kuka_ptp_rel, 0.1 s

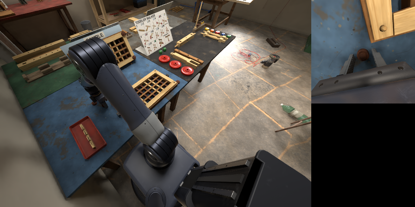R joints -4 48 81 0 51 -88, 553 34 15, 0 0 -100, -100 -3 0, 50. Torso joints 410. Base. Head -46 56. Camera -9 102 664, 39 -41 -83, -72 -69 0

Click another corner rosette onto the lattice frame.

GRIP(19.7)
